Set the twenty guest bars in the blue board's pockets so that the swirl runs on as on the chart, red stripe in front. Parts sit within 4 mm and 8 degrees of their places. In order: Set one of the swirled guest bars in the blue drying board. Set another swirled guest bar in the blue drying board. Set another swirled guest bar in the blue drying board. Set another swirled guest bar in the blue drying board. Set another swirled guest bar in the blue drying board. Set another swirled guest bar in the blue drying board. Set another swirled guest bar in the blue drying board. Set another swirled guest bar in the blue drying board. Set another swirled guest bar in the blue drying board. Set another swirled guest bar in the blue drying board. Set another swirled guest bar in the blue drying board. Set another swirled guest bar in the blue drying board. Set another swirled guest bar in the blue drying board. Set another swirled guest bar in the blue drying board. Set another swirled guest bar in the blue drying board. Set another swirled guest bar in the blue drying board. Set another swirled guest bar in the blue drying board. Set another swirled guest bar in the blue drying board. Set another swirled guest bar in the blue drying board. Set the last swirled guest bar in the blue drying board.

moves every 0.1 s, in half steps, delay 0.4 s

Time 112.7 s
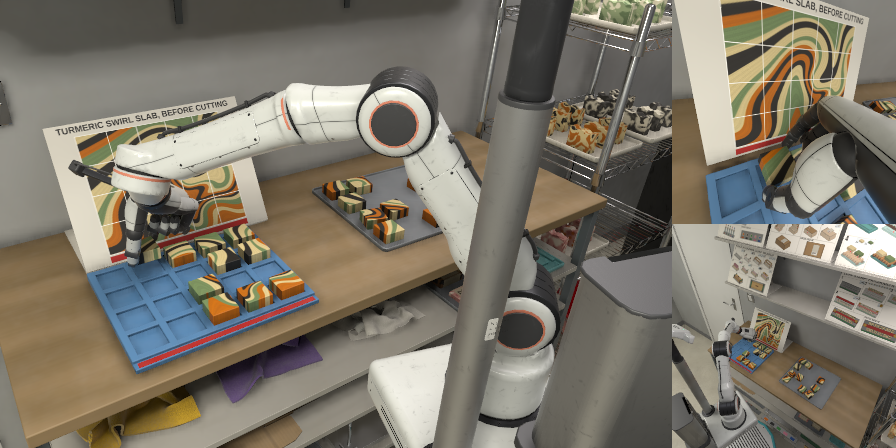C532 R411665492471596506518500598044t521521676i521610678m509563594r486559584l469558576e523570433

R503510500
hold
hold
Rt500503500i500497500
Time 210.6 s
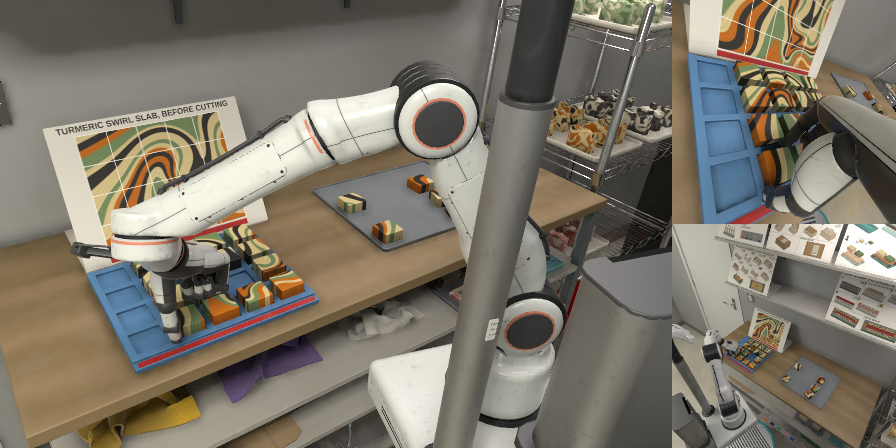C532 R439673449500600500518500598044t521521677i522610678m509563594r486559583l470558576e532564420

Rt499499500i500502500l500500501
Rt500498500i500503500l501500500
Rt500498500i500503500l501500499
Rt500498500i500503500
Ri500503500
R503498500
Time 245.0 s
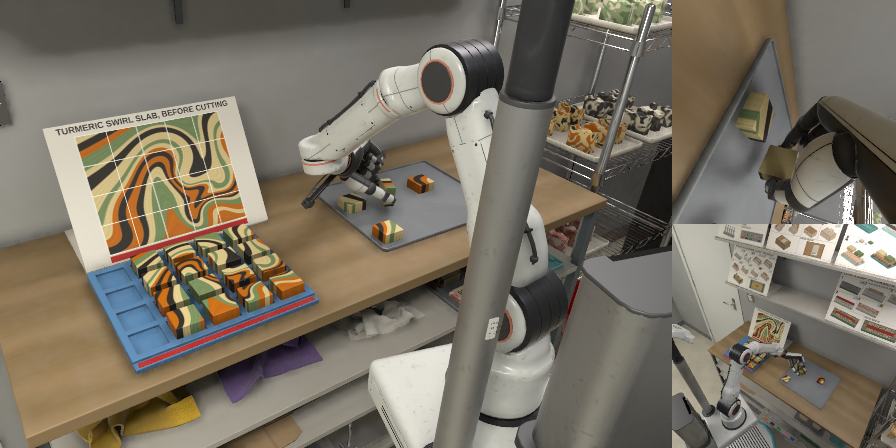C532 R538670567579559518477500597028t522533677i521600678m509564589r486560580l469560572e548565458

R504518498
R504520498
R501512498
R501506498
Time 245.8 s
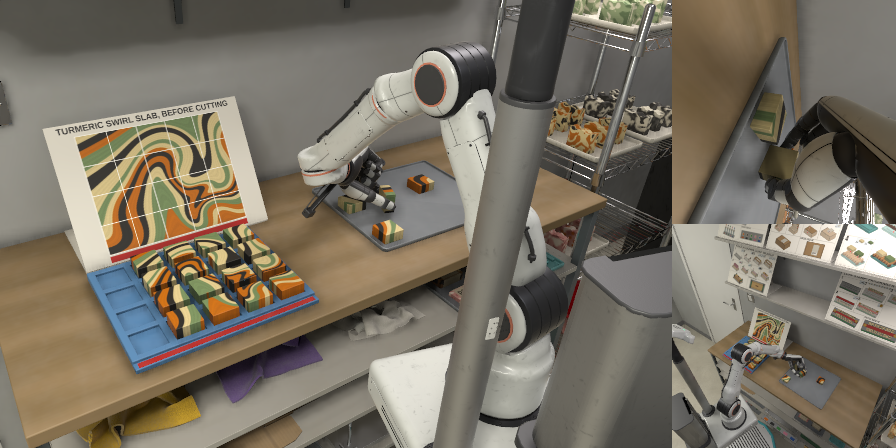C532 R538674567579558518478500597028t521533677i521600678m509564589r486560580l469560572e546567459

Rt501498500i500502500
Rt501498500i500502500
Rt501494500i500505500m500499503r500499502l500499502
Rt500494500i500505500m500499508r500496504l500500504
Rm500499508r500498508l501497507
Rm500500509r500499506l502496506
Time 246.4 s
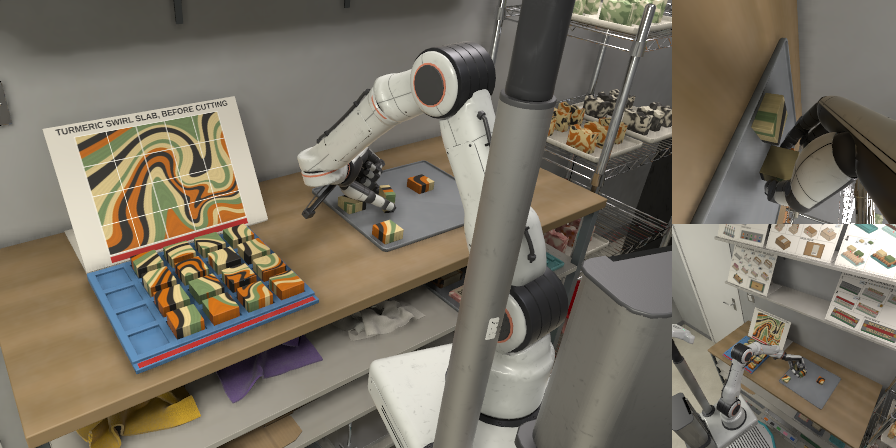C532 R538675567579558518477500597032t521530677i521603678m509564589r486560580l469560572e546567459

Rt500499500i500502500m500500508r500500504l501498506
R504496498498500506500t500497500i500504500m500499507r500500503l501499504
R506494499496500515500r500500503
R508490499495502524500r500500503l500500502
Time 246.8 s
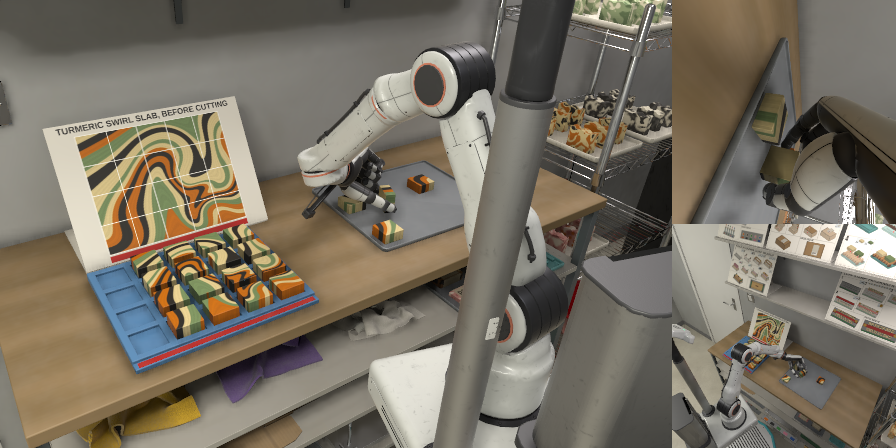C532 R538675567579558518477500597040t522524677i521608678m509563596r486557585l469558577e546567459

R510488500494502531500r500500503
R510486500492500537500
R510486500491500538500
R510488500491500538500
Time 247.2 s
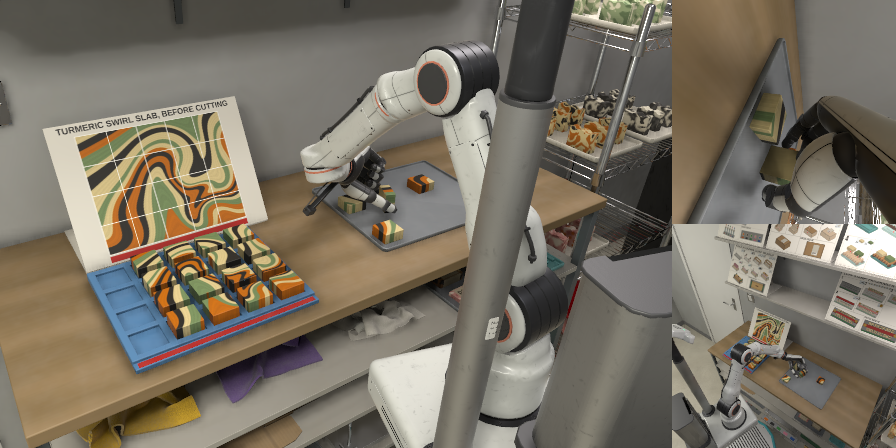C532 R538674567576562518477500597044t522522677i521611678m509562605r486557590l470555583e548565458

R512490501493500540500
R512488501493500540500
R512488501491502538500
R512492501491502536500
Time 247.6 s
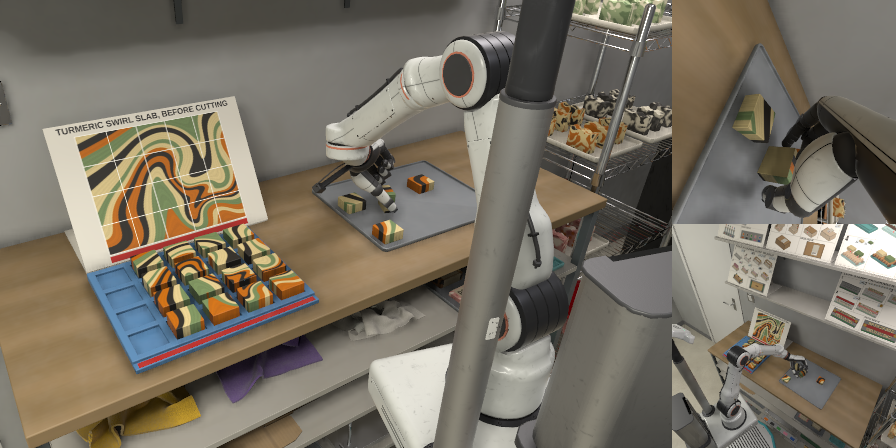C532 R539673567556582512478501597044t522521677i521612678m509561605r486557593l470556584e559560452

R512494501493500532500
R512496501494500531500
R510496500494502528500
R509496502496502525500
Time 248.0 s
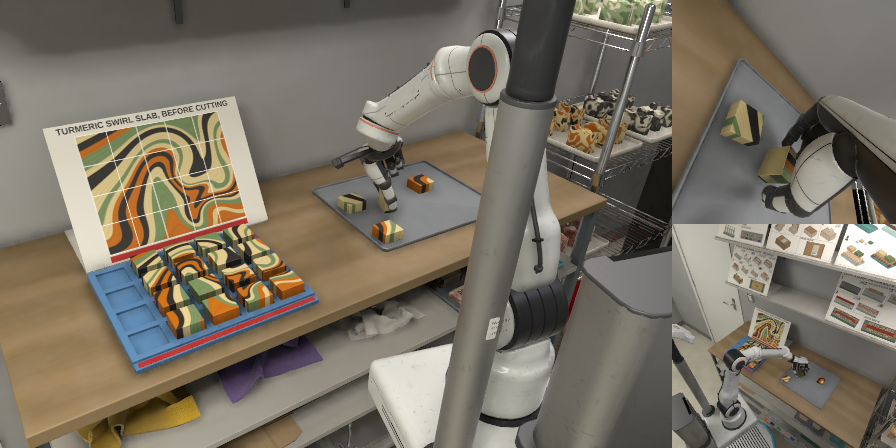C532 R540672567534594507478500597044t522521677i521612678m509561605r486557593l470556584e564558448

R509498502495500524500
R510500500494500525500
R510500500494502525500
R511500498494502525500
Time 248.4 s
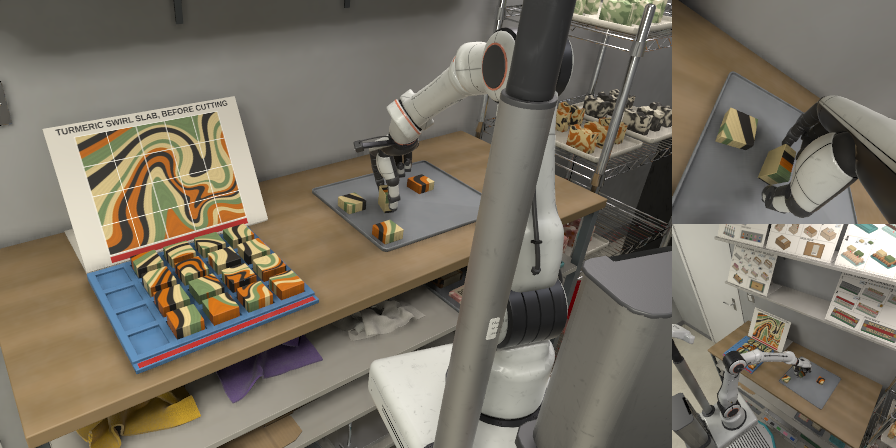C532 R540672567512599502478501597044t522521677i521612678m509561605r486557593l470556584e568557447

R510502500494500528500
R510504500493500532500
R510506500492502537500
R510504500491502538500
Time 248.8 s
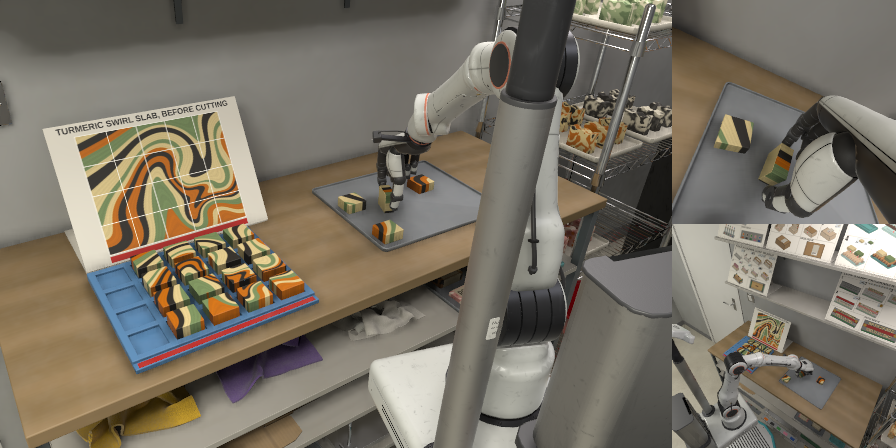C532 R541672567494600498478501597044t522521677i521612678m509561605r486557593l470556584e571557448

R510506500491500538500
R510508500491500538500
R507508500492500534500
R506506499494500528500
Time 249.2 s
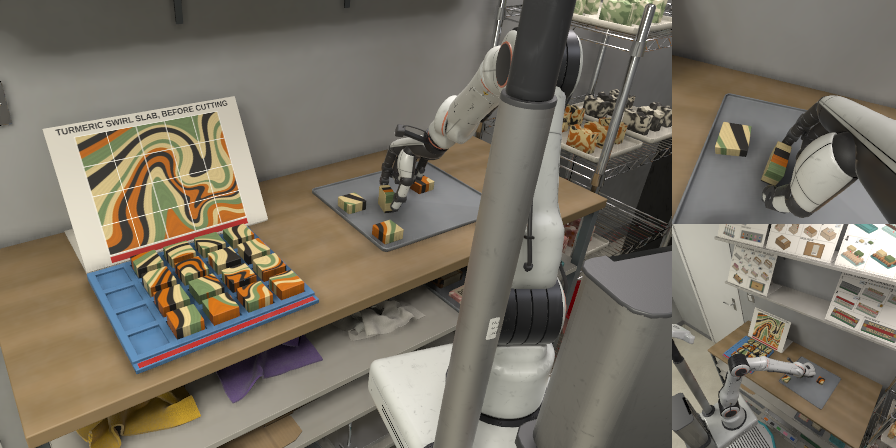C532 R542673568472596493478500597044t522521677i521612678m509561605r486557593l470556584e574558452

R504504498496500519500
R504502498497502510500
R501498498
hold
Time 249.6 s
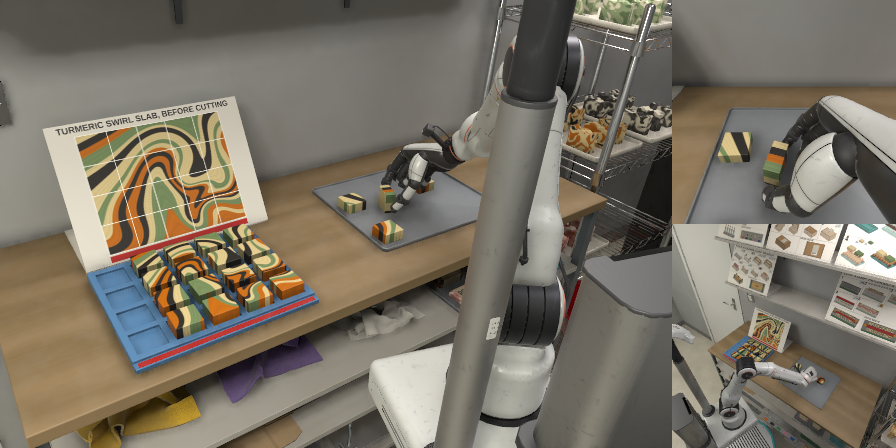C532 R543673568447584488477500597044t522521677i521612678m509561605r486557593l470556584e579562461

hold
hold
hold
hold
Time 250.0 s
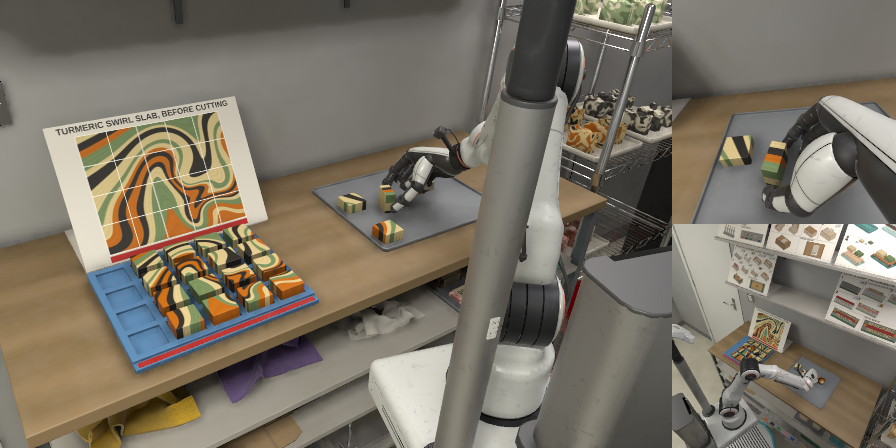C532 R543674568440579486478500598044t522521677i521612678m509561605r486557593l470556584e581564464

R500498497
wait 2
R497500498500498500500t500503500i500498500
R492500497500496500500t500504500
Rt500508499i500493499m500500498r500500498l501500498
Rt500505500i500496500m500500501r500500501l501500500
Rt500504500i500496500m500500501l500500501
Rt500503500i500497500l500500501
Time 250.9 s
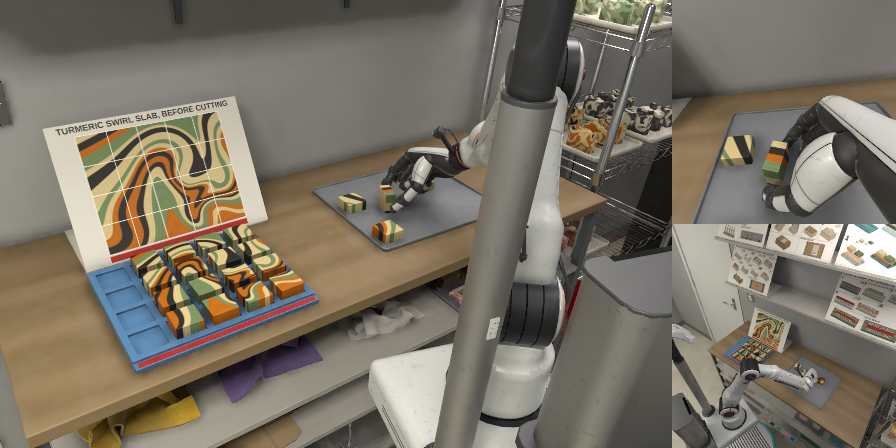C532 R542674568440579485477500597041t522523677i521610678m509561605r486557593l470556584e581564464

Rt500504500i500496500
Rt500504500i500496500
Rt500504500i500496500
Rt499500500i500501500
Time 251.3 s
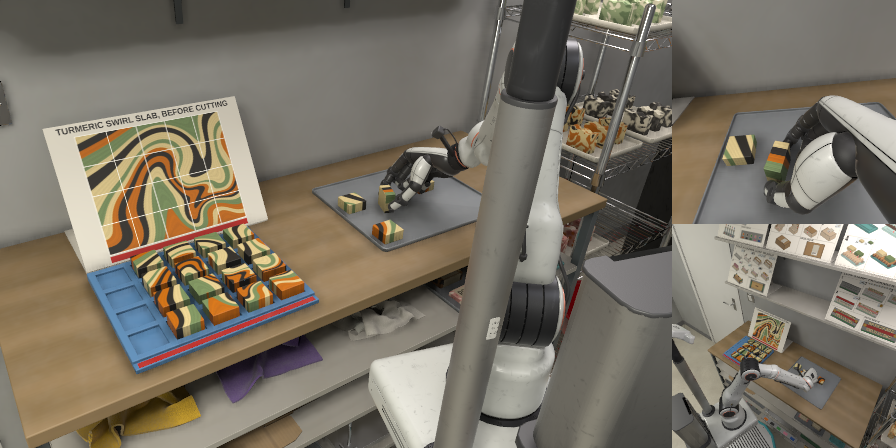C532 R542674568440579485476500597032t522529677i522605678m509561605r486557594l470556585e581564464

Rt500504499i500496499m500500499r500500499l500500499
Rt501509498i501491498m500500496r500500496l500500496
Rt501513497i501488498m500499495l501501496
Rm500500495r500500496l501501496
Rt500511498m500500495r500500496l501501496
Rm500500496r500500496
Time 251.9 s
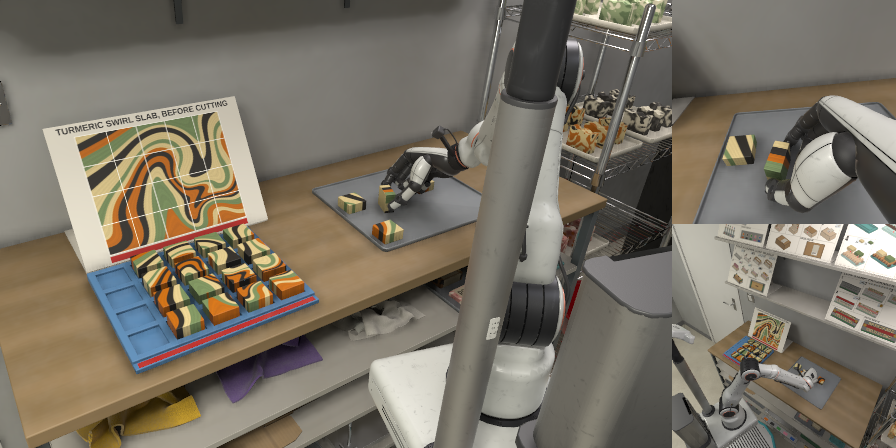C532 R542674568440579485476500597028t522533676i522602677m509561604r486557592l470556583e581564464

Rm500500496r499501496l500501497
Rm500500496r499501496l500501497
Rt501511498m500500496r500501496l500501497
Rm500501496r500501496l500501497
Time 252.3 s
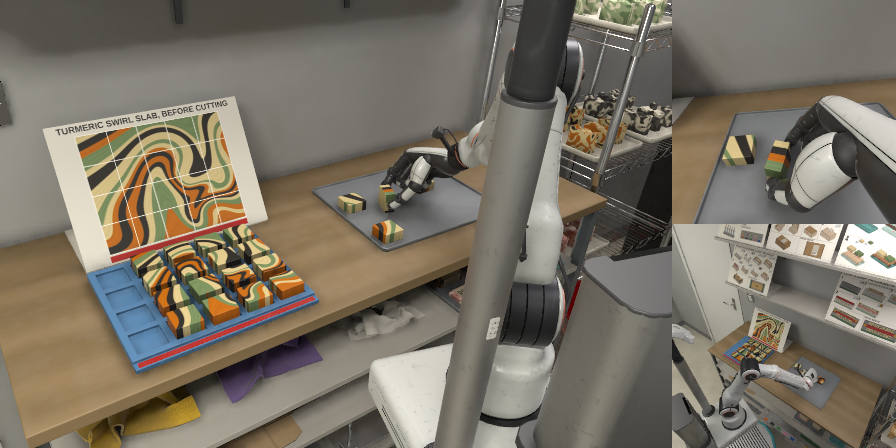C532 R542674568440579485476500597027t521534676i521602678m509561597r486557587l470557578e581564464

hold
R500486497501500498500m500502498r499502498l500501498
R500476497502500494500
R498476496503502482500
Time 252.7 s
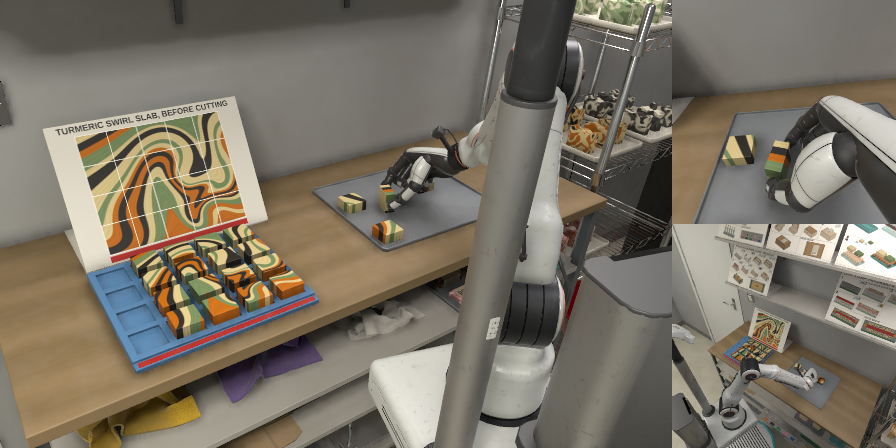C532 R542674568440579485476500597027t521534676i521602678m509561592r486558582l470558574e581564464

R495484496506504472500m500501499r500502499
R495486496508506466500
R496488495509506462500
R495490494509504462500
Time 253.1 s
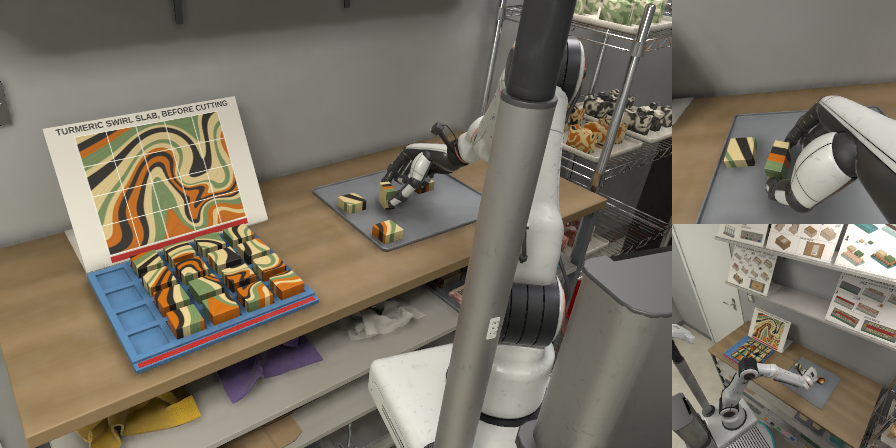C532 R542671567443581486477500597028t521534676i521602678m509564590r486560580l469559572e580563462

R494492495509502462500
R494494498506502465500
R494494498506502469500
R494494498505502474500
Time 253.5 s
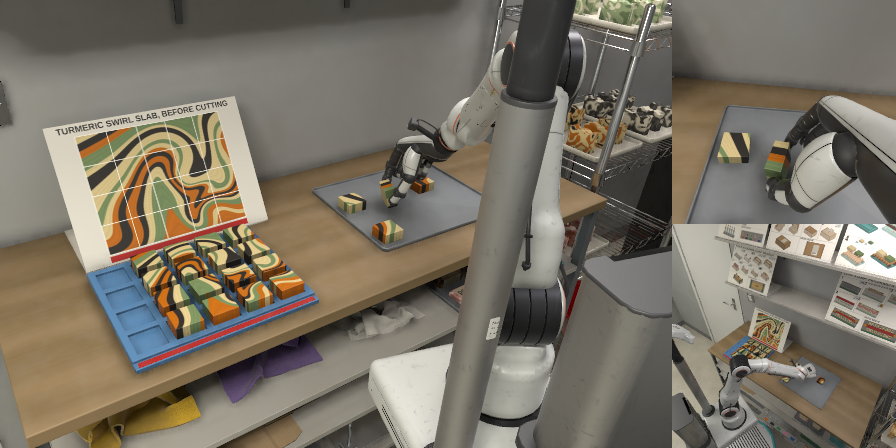C532 R542670567465593493481501598028t521534676i521602678m509564589r486561579l469559572e576559453

R495496496505500474500
R495498496504500475500
R494498498504500475500
R494500498505500474500
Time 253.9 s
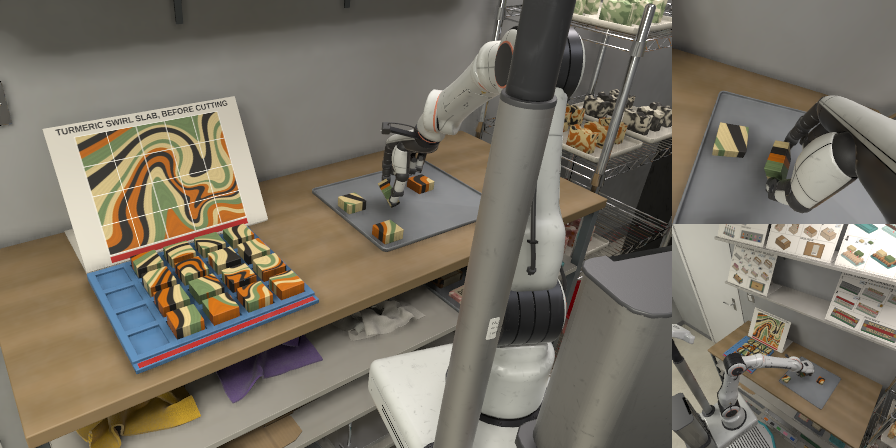C532 R542669567490600498484500599028t521534676i521602678m509564589r486561579l469559572e571556446

R495502496503500472500
R495502496504500468500
R495504496505500466500
R495506496505500464500
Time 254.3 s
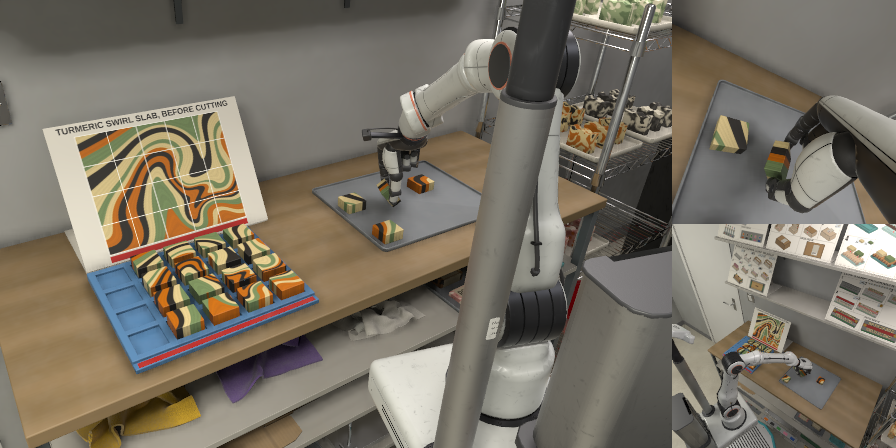C532 R542669567507600501484500599028t521534676i521602678m509564589r486561579l469559572e569556445

R495506496506500462500
R495508496507500460500
R497508498506498459500
R498510496506498459500
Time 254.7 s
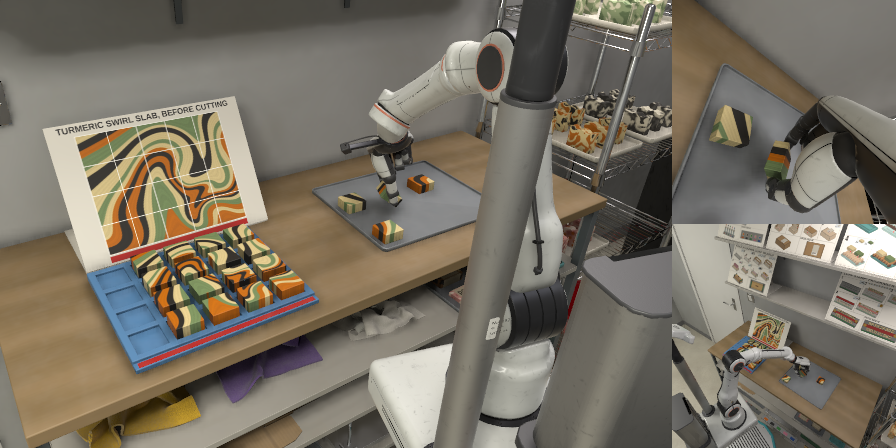C532 R542670567529596504485500599028t521534676i521602678m509564589r486561579l469559572e566557447

R498512496506498462500
R498512496505498464500
R498512496504498468500
R498510496504498475500
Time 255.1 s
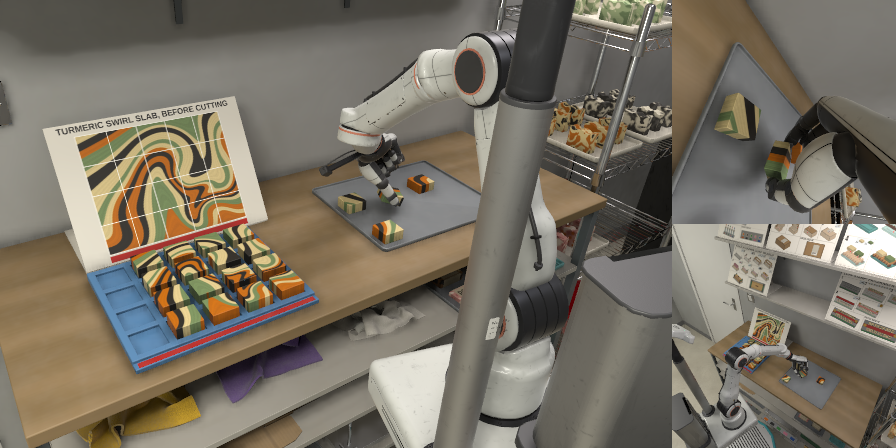C532 R542671567555583509485500599028t521534676i521602678m509564589r486561579l469559572e559560451

R501506496503498482500
hold
R502498497500500497500
R501498498
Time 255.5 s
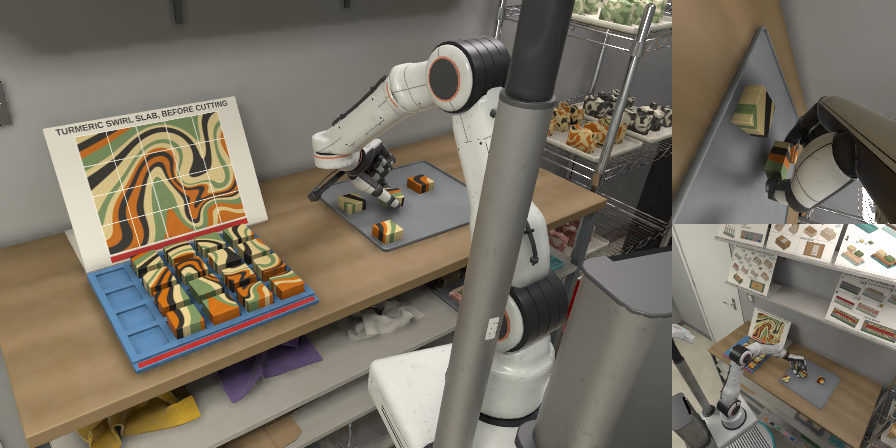C532 R542673567574566513483500599028t521534676i521602678m509564589r486561579l469559572e551564457

hold
hold
hold
R504498498
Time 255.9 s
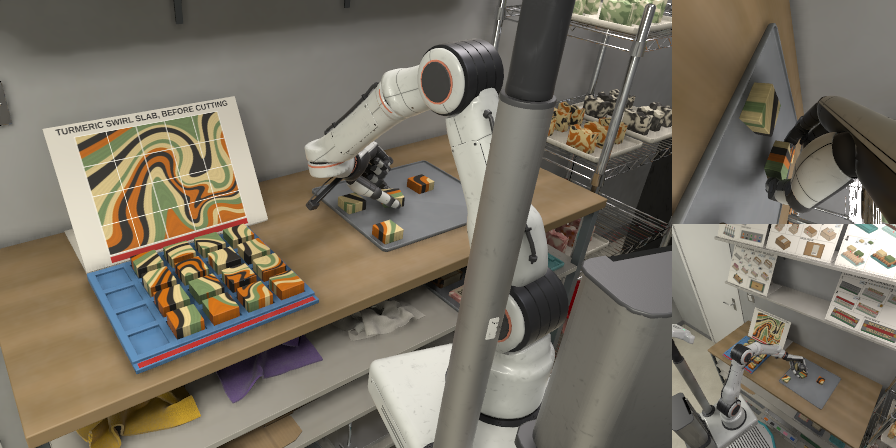C532 R542673566577562514483500599028t521534676i521602678m509564589r486561579l469559572e548565459

R506498499
hold
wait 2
R501508498
R501518498
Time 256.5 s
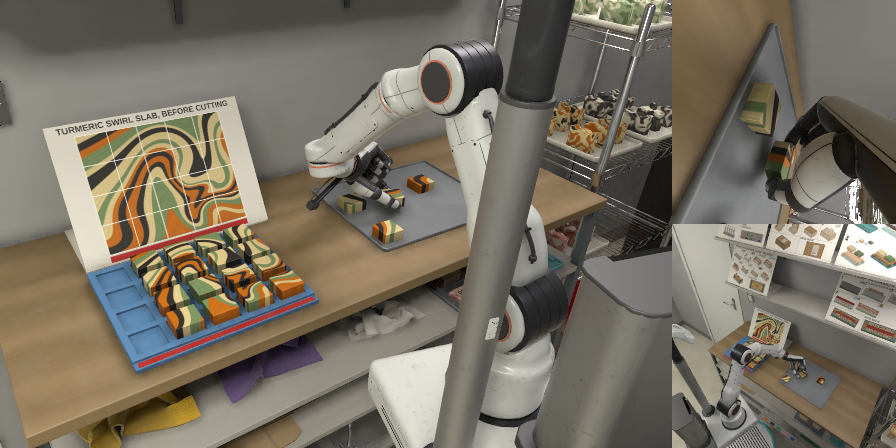C532 R542673567577562513483500599028t521534676i521602678m509564589r486561579l469559572e549565459

R502520497
R504512498
R503506500
R501502498
hold
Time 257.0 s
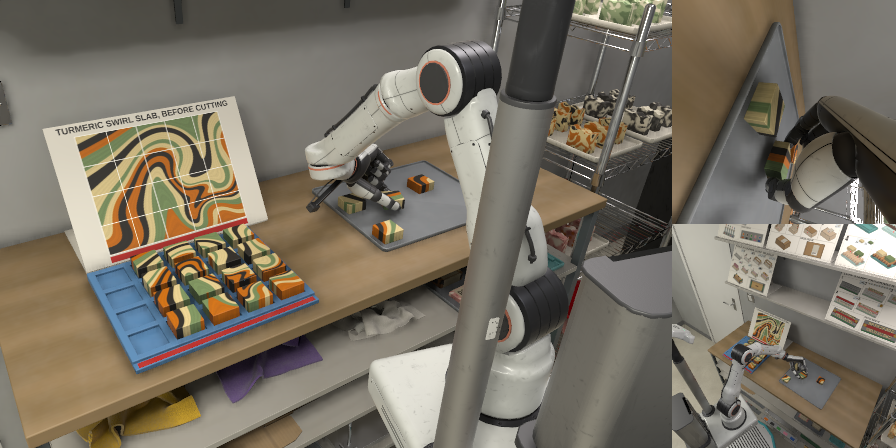C532 R542676567577562513483500599028t521534676i521602678m509564589r486561579l469559572e548567460

hold
Rt500508499i501491499
Rt500503500i501497500
Rt500499500i500501500
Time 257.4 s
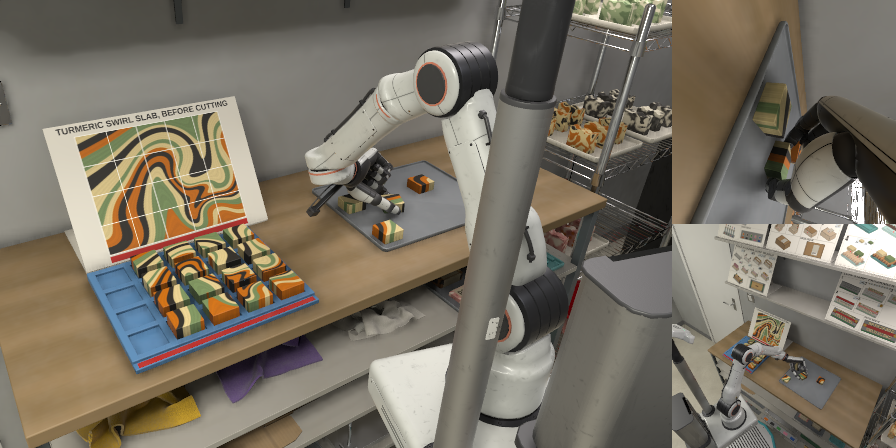C532 R542677567577562514483500599029t521533676i521602678m509564589r486561579l469559572e547567461

Ri500501500
R503500500t500498500i500502500
Rt500498500i500502500
Rt500494500i500505500m500499503r500499502l500499502
Ri500503500m500499508
Rm500499508r500497508l501497507
Rm500500509r500498505l501498504
R502496497t500497500i500502500m500499507r500496506l501498507
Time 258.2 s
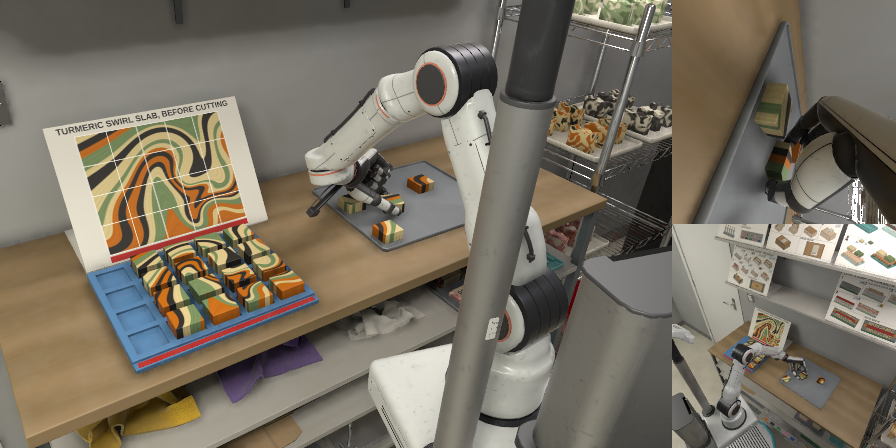C532 R542677567577562513483500599033t521530676i521605678m509564589r486561579l469559572e547567461

R501478498t500492500i500508500m500499506r500497505l501499506
R501462498499502502500t500491500i500509500m500499504
R503462500499510512500r500500502l501500503
R506472505499518522500r500501502
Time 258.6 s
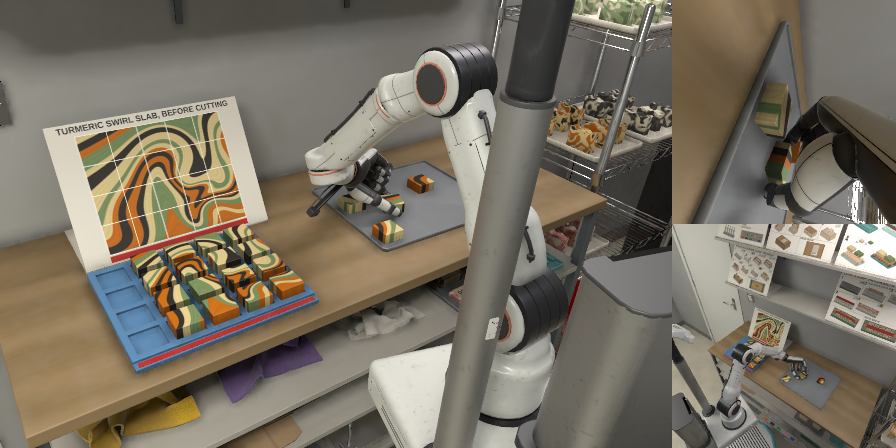C532 R542677567577562513483500599039t521525676i521608678m509563600r486558586l469556578e547567461

R508480506498522526500l500500501
R509480504498524529500r500501502
R508480503500526530500
R508482503501526528500r500501501
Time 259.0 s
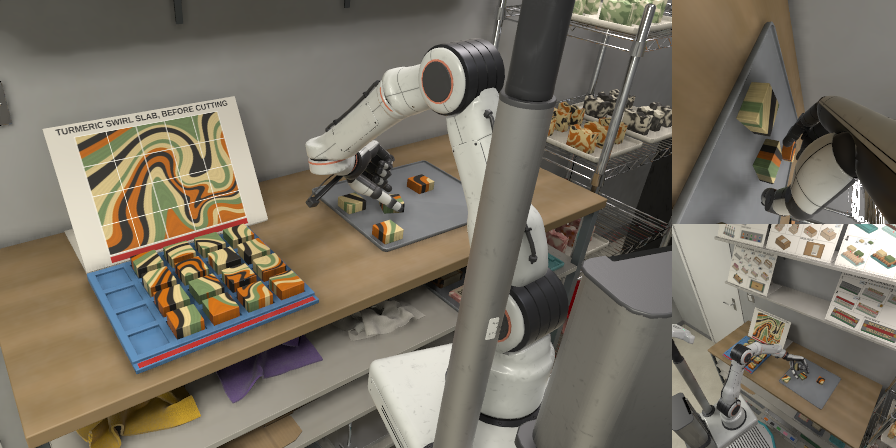C532 R542671567574566509488500599051t521516676i521617678m509562605r486555591l470555584e550565458

R509484502503524530500
R512486501506524529500
R512488501507524528500
R510492500507524528500
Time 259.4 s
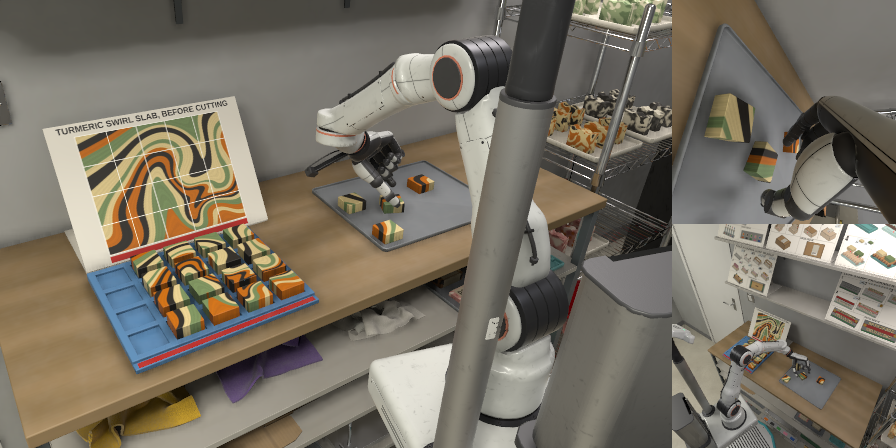C532 R543669567561579498504500600052t521516676i521617678m509562605r486556593l470555585e553564458

R508492499507524528500
R510494497508524529500
R511496498512524527500
R511498496512524527500
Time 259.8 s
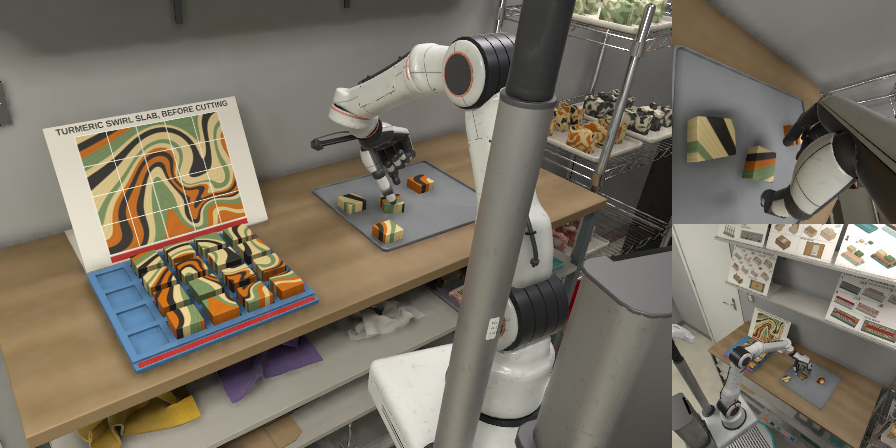C532 R544667567538592491525500597052t521516676i521617678m509562605r486557594l470555585e558561456

R509502494512524524500
R508502496512520521500
R506502495508516516500
R505500496507512510500
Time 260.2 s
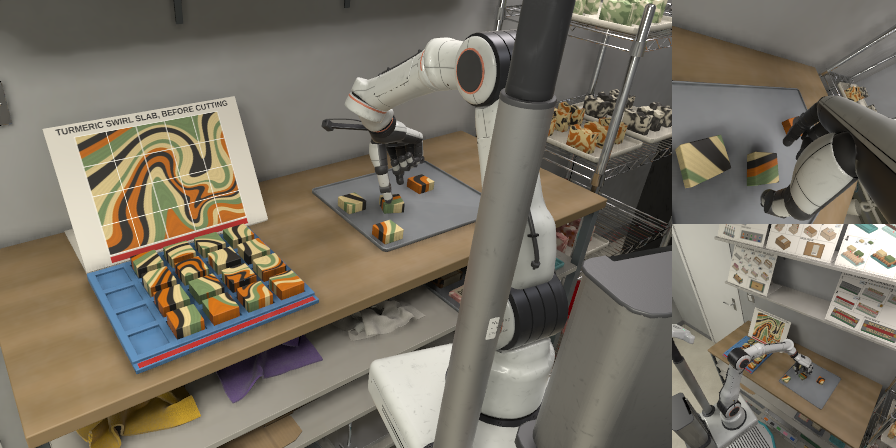C532 R544666567516598493542500591052t521516676i521617678m509562605r486557594l470555585e562559452

hold
hold
hold
hold
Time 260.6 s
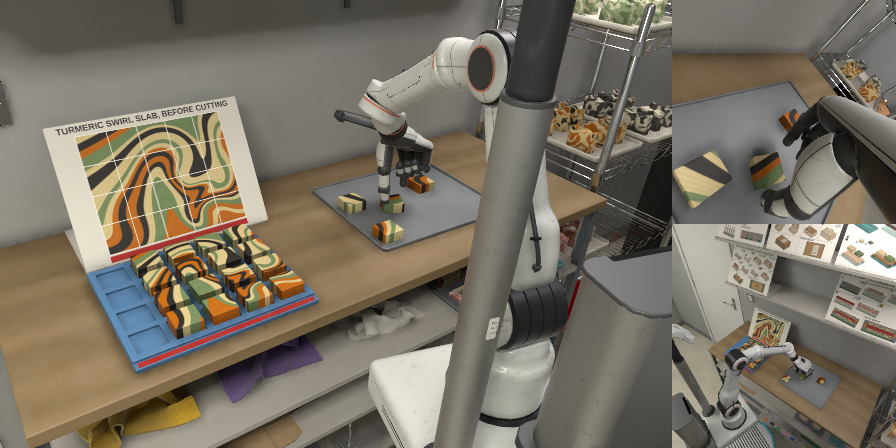C532 R545667567501600499555500584052t521516676i521617678m509562605r486557594l470555585e564558450

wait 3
R498518496
R495536496500502500500t500503500i500497500
R497538498t500506500i500495500
R500528500i500495500
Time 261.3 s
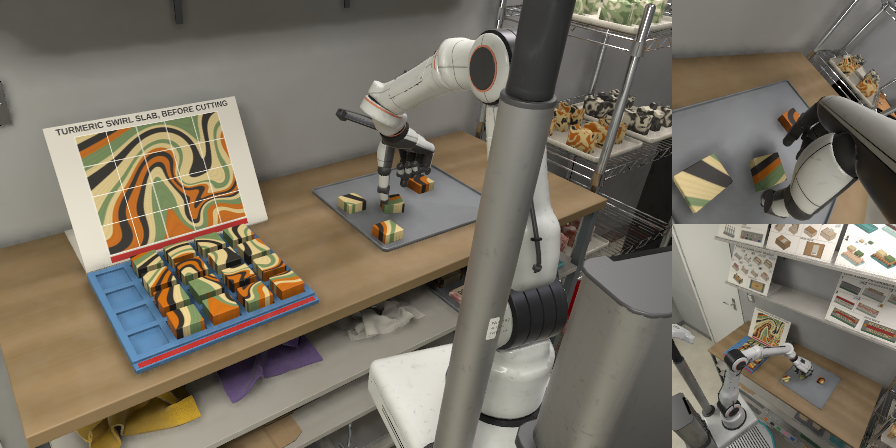C532 R545667567500600500556500583052t521516676i521617678m509562605r486557594l470555585e564558450

R502516497t500504500i500495500
R502506497t500504500i500495500
R501500498t500501500i500498500
Rt500505500i501495500m500500497r500501497l501501498
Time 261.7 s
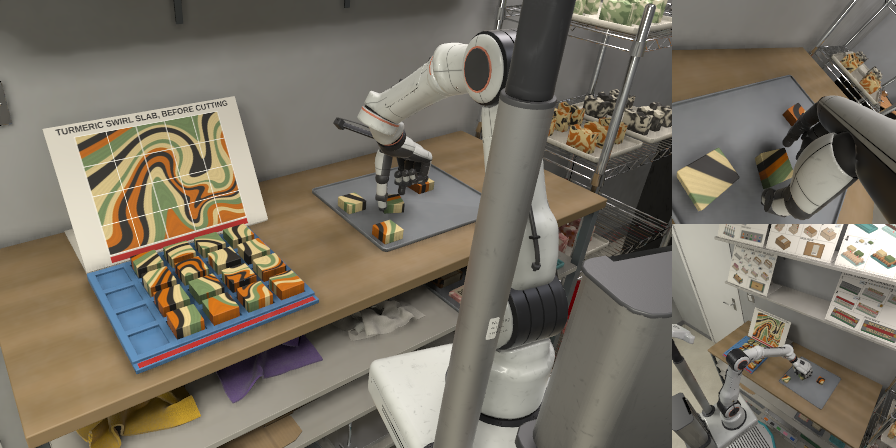C532 R544674567500600500557500582046t521520676i521613678m509562605r486557594l470555585e562560453

Rt500507499i501493499m500499495r500500496l501501496
Rr500500496
R501496498t501508499i501492499m500500495r500500496l501501496
R501480498m500500495r500500496l501501497
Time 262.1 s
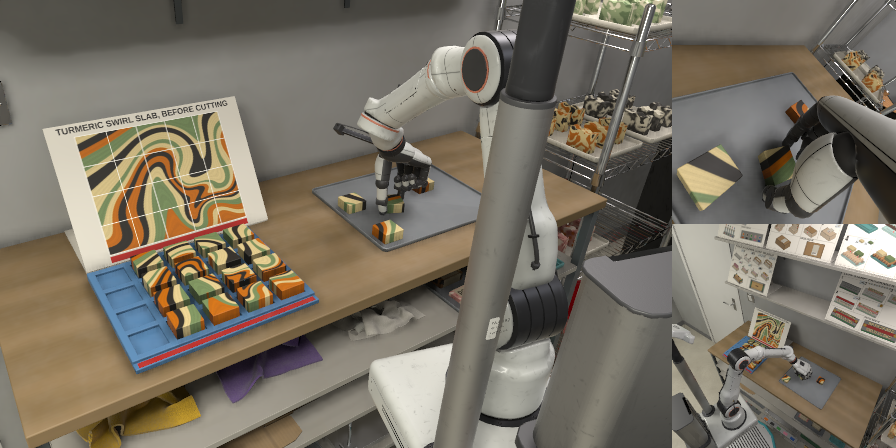C532 R544676567500600500557500582044t521521677i521611678m509562605r486557593l470556584e562560453

R500460497m500500496r500500496l500501497
R486440489500498500500m500500496r499501496l500500497
R464436478500496500500m500500496r499501496l500501497
R438448463500494500500m500500496r500501496l500501497
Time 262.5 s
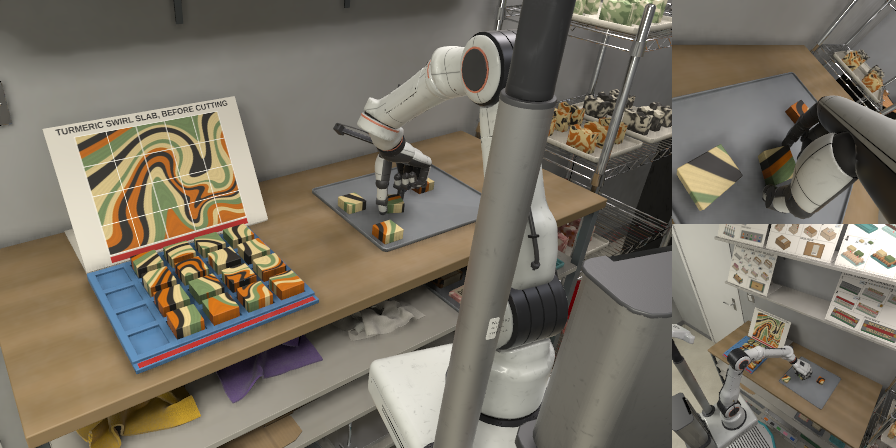C532 R544675567500600500557500582042t521522676i521610678m509561598r486557588l470557579e562560453

R419468451500494500500m500501497r500501497l500501497
R410484447497494500500
R408492446497492500500t500508500m500502498r499502498l500501498
R410498447499492502500
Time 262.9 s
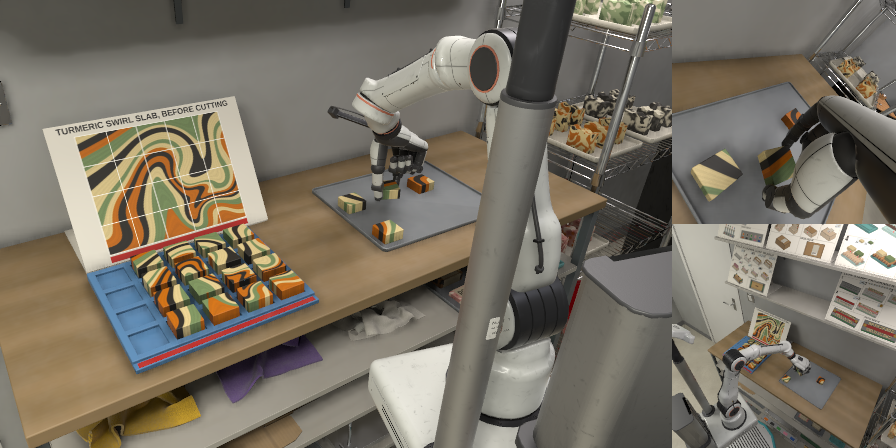C532 R538663564500600501555499583042t522522676i521610678m509561593r486558583l469558575e563558448

R409498444499492502500
R409498444497492500500
R408500446497492500500
R405500446499490502500
